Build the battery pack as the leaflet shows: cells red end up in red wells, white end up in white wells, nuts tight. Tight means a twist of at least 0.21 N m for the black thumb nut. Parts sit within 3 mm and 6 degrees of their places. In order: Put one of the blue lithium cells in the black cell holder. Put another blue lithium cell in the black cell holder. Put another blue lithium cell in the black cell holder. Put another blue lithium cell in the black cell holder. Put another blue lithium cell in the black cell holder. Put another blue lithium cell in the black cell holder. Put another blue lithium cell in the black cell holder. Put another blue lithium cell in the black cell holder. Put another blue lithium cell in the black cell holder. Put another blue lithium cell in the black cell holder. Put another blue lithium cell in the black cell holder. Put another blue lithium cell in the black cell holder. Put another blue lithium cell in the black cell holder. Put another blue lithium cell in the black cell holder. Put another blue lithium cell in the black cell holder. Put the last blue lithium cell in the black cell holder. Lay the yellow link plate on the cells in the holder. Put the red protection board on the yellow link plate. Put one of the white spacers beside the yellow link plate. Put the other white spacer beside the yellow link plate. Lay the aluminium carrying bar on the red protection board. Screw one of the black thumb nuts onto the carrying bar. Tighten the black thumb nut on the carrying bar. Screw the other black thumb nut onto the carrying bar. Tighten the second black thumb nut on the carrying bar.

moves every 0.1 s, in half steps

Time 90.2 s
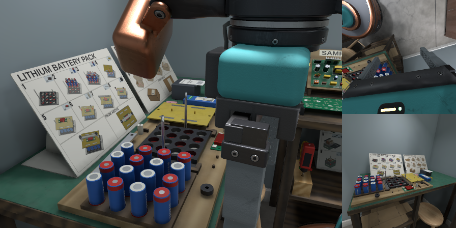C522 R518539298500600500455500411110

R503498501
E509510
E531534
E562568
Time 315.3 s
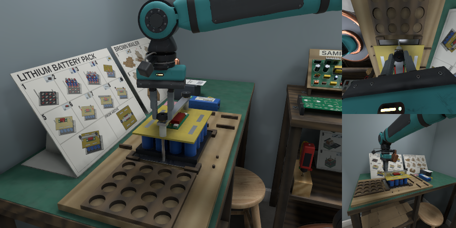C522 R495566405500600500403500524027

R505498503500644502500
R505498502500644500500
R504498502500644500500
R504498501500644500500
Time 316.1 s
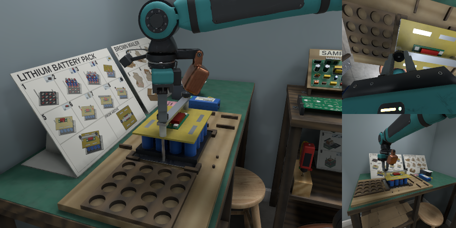C522 R495567405500600500493500600027

hold
hold
R502498500
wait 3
R504498502500500500510
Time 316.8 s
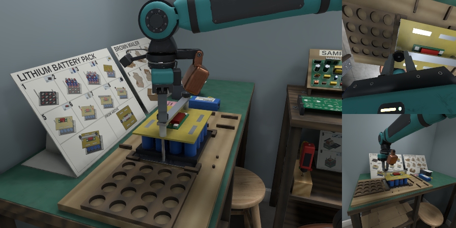C522 R495567405500600500494500600030

R504498502500500500509
R502498500500496500500
R502498500500464500500
R502498500500418500500
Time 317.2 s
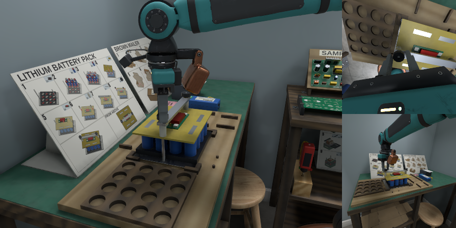C522 R495567405500600500483500599036

R504498500500382500500
R504498501500364500500
R504498500500358500500
R503496500502358501500
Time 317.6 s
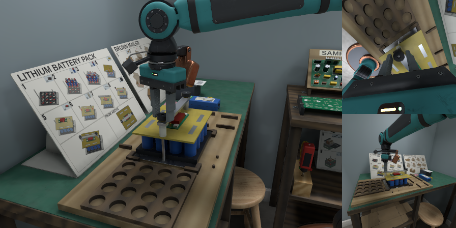C522 R495567406500600500419500558036

R503496500503358500500
R502496499502358499500
R502498499502358499500
R502498500500358500500
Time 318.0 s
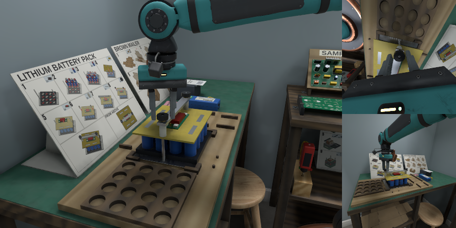C522 R495567405500600501402500479036

R502498500500358500500
R502498501500358500500
R502498501500358500500
R503498500500358500500
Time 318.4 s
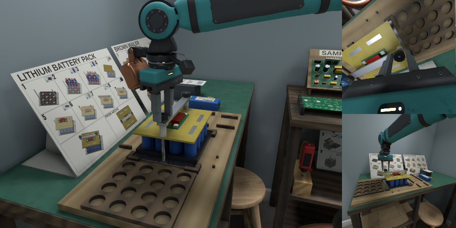C522 R495567406500600501450500413036

R503498500500358500500
R502498499500356500500
R502498500500356500500
R502498500500358500500
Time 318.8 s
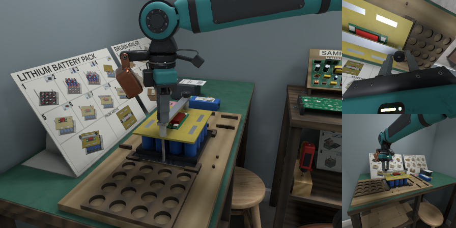C522 R495567405500600501522501402036

R502498500500358500500
R502498501500358500500
R502498501501358498500
R503498500501358499500
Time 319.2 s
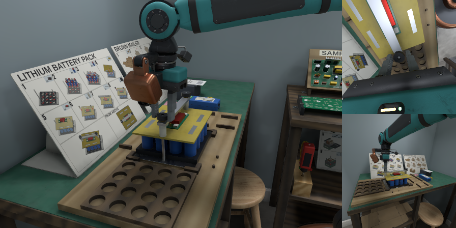C522 R495567406499600501592501460036

R503496501502358499500
R502496499499358498500
R502498500500358498500
R502498500500360498500
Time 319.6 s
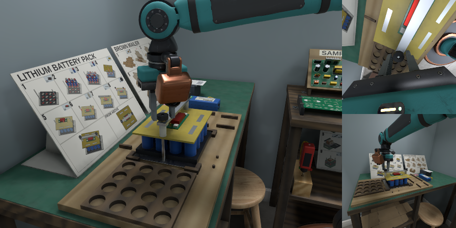C522 R495567406500600501591500541036

R502498501500394500500
R503498499500440500500
hold
R501498499500496500481
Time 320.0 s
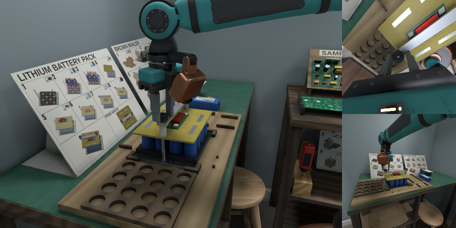C522 R495567405500600500570500571036

hold
hold
hold
R504496501500504500500
R504496501500538500500
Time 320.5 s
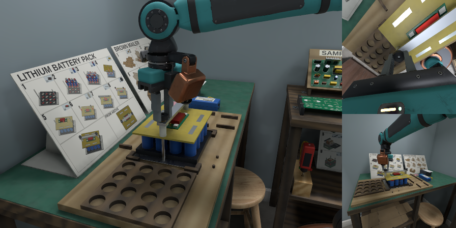C522 R495567405500600500571500571027

R504496501500582500500
R503498503500620500500
R503498502500638500500
R504498502500644500500
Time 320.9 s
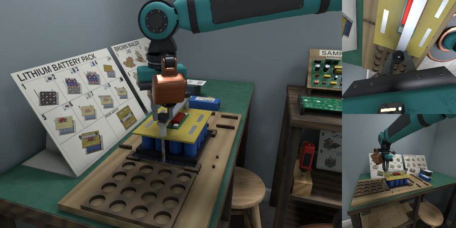C522 R495567405500600500599500511027

R503498503500644502500
R504498502500644502500
R505498503500644502500
R503498503501644502500
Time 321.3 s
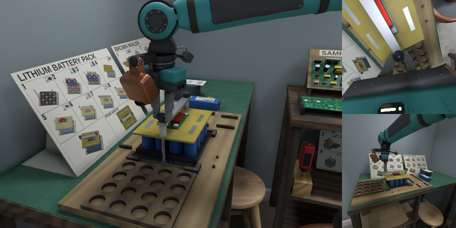C522 R495567405500600500575500434027

R504498502501644502500
R504498501500644503500
R503498502501644503500
R506498502499644502500
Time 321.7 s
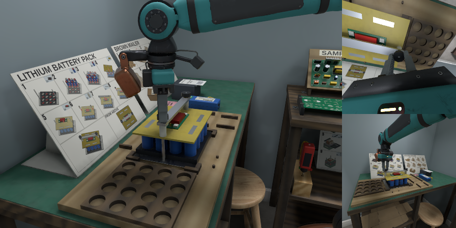C522 R495567405500600500511500401027

R504498502500644502500
R504498502500644500500
R505498503500644500500
R505498502500644500500
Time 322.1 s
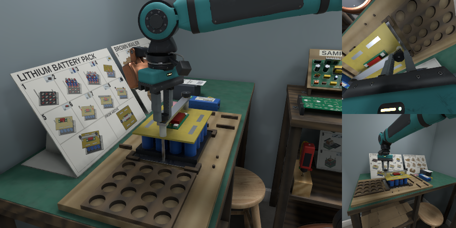C522 R495567405500600500426500432027

R504498502500646500500
R504498501500646500500
R504498502499644502500
R504498501500644502500
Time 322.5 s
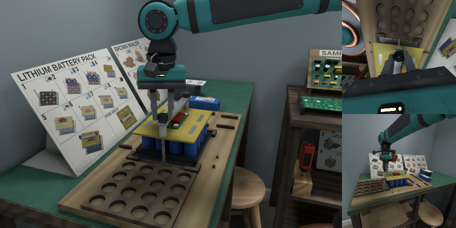C522 R495567405500600500400500510027

R504498502500644502500
R504498501500644502500
R503498503501644502500
R504498502501644502500
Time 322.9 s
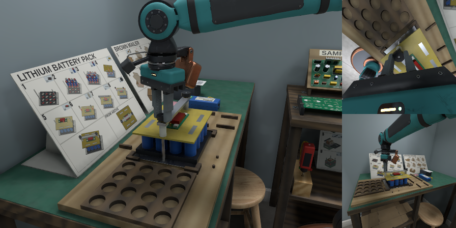C522 R495567405500600500432500574027

R504498501500642500500
R503498502500608500500
hold
R504498503500524500500
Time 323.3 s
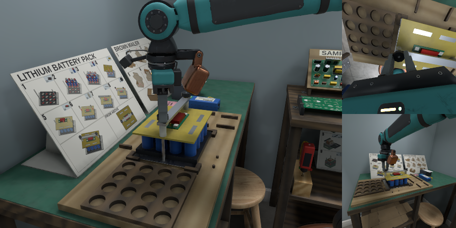C522 R495567405500600500492500600027

hold
hold
hold
R502498500500500500500
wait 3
R502498502500500500510
